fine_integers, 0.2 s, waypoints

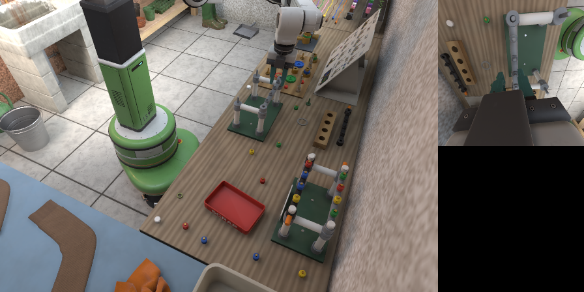R 701 -49 205, 0 0 -100, -99 -11 0, 30. Base. Camera 895 -963 837, -29 61 -74, 90 43 1
70126,-4854,20469,23401,-20907,-18,2973,0,0,0

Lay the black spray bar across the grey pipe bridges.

73047,-4006,21469,26254,-16840,2,2973,2,-38,0
